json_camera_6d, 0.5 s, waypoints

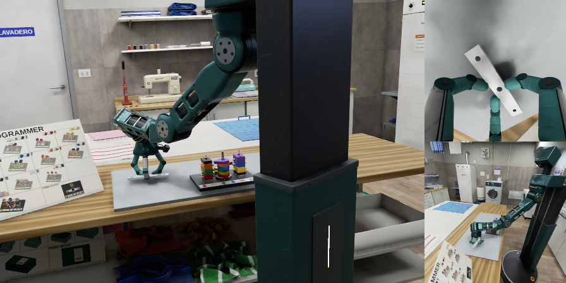R -238 136 1418, 5 97 23, -84 17 -52, 29, tips 0 -22 135, 23 13 136, -18 10 135. Base. Camera 473, -5 -97 -23
{"arm": {"position": [-0.238, 0.136, 1.418], "rotation": [0.545, 0.169, -0.821, -0.837, 0.171, -0.520], "gripper": 0.029, "thumb": [0.000, -0.022, 0.135], "index": [0.023, 0.013, 0.136], "middle": [-0.018, 0.010, 0.135]}, "base": [0.000, 0.000, 0.000]}

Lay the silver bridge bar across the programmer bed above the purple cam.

{"arm": {"position": [-0.245, 0.010, 1.387], "rotation": [0.545, 0.170, -0.821, -0.837, 0.171, -0.520], "gripper": 0.014, "thumb": [0.000, -0.021, 0.135], "index": [0.018, 0.010, 0.134], "middle": [-0.015, 0.009, 0.134]}, "base": [0.000, 0.000, 0.000]}
